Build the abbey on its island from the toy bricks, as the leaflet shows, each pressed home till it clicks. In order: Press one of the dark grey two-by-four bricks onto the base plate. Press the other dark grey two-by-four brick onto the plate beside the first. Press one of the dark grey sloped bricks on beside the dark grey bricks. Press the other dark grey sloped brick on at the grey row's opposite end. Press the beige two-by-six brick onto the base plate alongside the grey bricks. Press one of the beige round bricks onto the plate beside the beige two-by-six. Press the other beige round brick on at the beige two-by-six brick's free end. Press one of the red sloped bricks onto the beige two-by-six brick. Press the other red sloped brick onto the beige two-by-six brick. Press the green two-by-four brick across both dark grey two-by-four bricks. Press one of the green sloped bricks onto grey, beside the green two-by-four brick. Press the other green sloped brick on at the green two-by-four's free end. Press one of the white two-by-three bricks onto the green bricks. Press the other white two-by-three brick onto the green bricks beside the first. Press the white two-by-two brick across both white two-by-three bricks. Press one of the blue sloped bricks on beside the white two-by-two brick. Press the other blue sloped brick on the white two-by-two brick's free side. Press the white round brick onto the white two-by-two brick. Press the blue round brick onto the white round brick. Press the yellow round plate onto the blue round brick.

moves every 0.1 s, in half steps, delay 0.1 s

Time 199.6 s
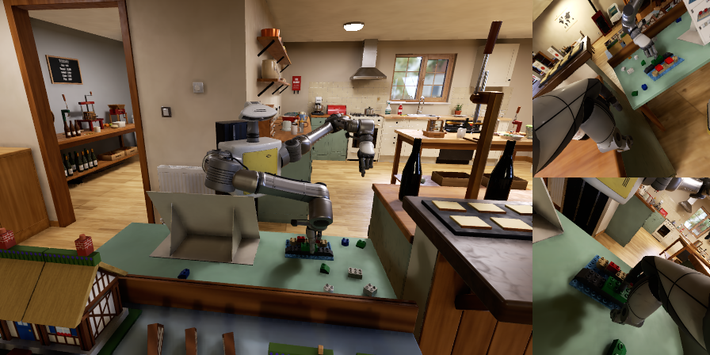C518 R544645482501600506511494599025t514522634i517580635m506547580r489543571e463565461 L617595569500600501513499599035t513485633i517414635m507453580r489456571e606549680

R498504500t499497500i499504501 L498498500i500501500
R496494501492502502500t499494500i499509501 L496504491500498500500t500498500i500502500
R494480501489506504500i499510501 L494512479500494500500t500492500i500508500m500500498r500500498
R477458497491516504500i499509500e472450504 L490526461500488500500t500499500i499500500m500499500r500500501
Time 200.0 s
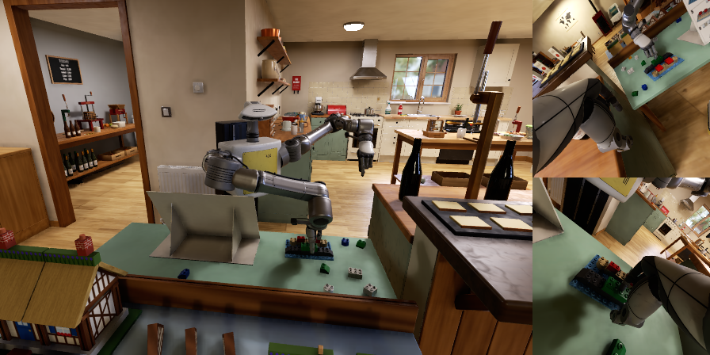C518 R544644482501600503512497599029t513519634i516582636m506547580r489543571e463563461 L617595569500600500513500599034t513484633i517415635m507453580r489456571e607549680

R454436487496528501500i500502500 L484538444500480500500i500498500m500500501r500500501
R425426475498544498500i500498499 L478552425500470498500m500500501r500500501
R406424469500560500500i501496499e357438510 L474564407500460498500
R395426467502574500500e342434527 L472570397498452498500
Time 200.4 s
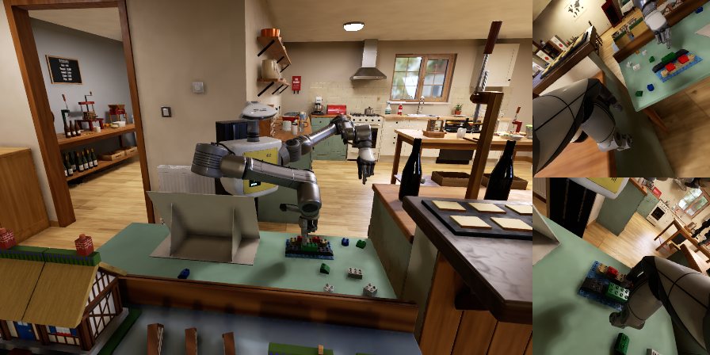C518 R535633480499600498532502595036t513516634i516588636m506547580r489543571e449552461 L615603558499600501498499600033t513483633i516416635m507453580r489456572e614551671

R391428466502580500500i500499500e335440543 L474572395498446498500
R388430464500584500500e334454557 L474572397498442498500
R388432464500586502500e339470570 L476574397498442498500
R391434466502584500500e347494577 L476576397497444496500
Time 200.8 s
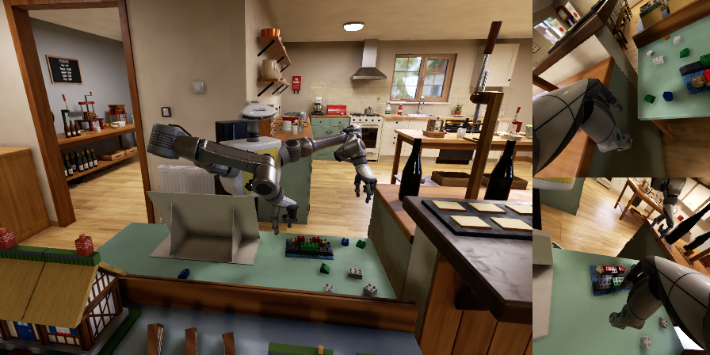C518 R512618472499600499578502562034t513515634i516586635m506547580r489543571e414539471 L609618536499600501461498592033t513483633i517415635m507453580r489456571e628564645

R391434466502580500500 L477576399499448496500
R395438469500568502500 L477574411500456498500
R404444471500556502500 L482572424500466498500
R421452474498542502500 L489566445498476498500e484550415
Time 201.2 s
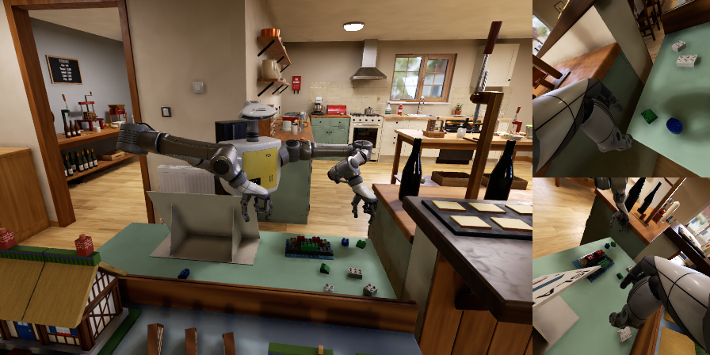C518 R489604465500600500600500509034t513516634i516586635m506547580r489543571e382542488 L605634515499600501431499572033t513483633i517415635m507453580r489456571e630580613

R436460479498528502500 L492558463498486498500
R456472487501514504500 L496544482
R474482493 L499528496
R489490498 L500514502
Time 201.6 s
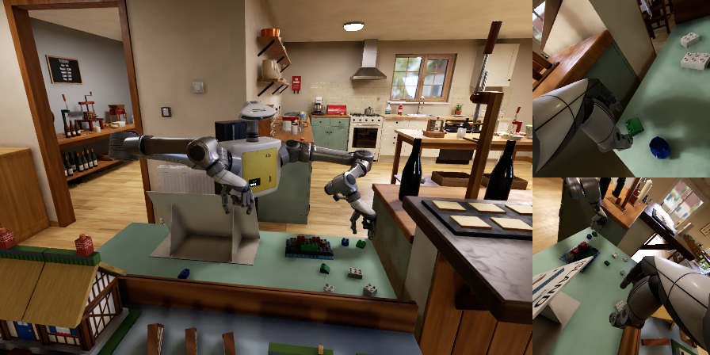C518 R475596461500600501599500486034t513516634i516586635m506547580r489543571e370550497 L602646506499600500423499563033t513483633i517415635m507453580r489456571e628589600

R496494501
hold
hold
hold
